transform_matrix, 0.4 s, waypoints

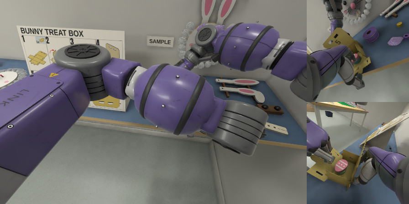R 526 -78 60, -24 -3 -97, -10 99 0, 31, tips 14 15 124, 15 78 126, 6 43 75, -10 40 66. L 395 -104 46, 7 14 -99, -99 -10 -9, 30, tips 16 -15 107, 16 -78 108, 6 -44 74, -10 -40 66. Base. Head 1 49. Camera 179 2 398, 66 1 -75, 2 -100 0
right matrix: -0.966 -0.100 -0.237 0.526 -0.096 0.995 -0.027 -0.078 0.239 -0.004 -0.971 0.060; gripper: 0.031; thumb: 0.014 0.015 0.124; index: 0.015 0.078 0.126; middle: 0.006 0.043 0.075; ring: -0.010 0.040 0.066
left matrix: 0.115 -0.991 0.073 0.395 -0.984 -0.103 0.144 -0.104 -0.135 -0.089 -0.987 0.046; gripper: 0.030; thumb: 0.016 -0.015 0.107; index: 0.016 -0.078 0.108; middle: 0.006 -0.044 0.074; ring: -0.010 -0.040 0.066
base: 0.000 0.000 0.000
head: 0.020 0.850

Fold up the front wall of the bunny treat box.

right matrix: -0.966 -0.101 -0.239 0.525 -0.097 0.995 -0.028 -0.078 0.240 -0.004 -0.971 0.059; gripper: 0.030; thumb: 0.017 0.015 0.124; index: 0.016 0.077 0.125; middle: 0.006 0.043 0.074
left matrix: 0.123 -0.982 0.146 0.430 -0.983 -0.100 0.154 -0.100 -0.136 -0.162 -0.977 0.075; gripper: 0.029; thumb: 0.016 -0.017 0.106; middle: 0.006 -0.044 0.075
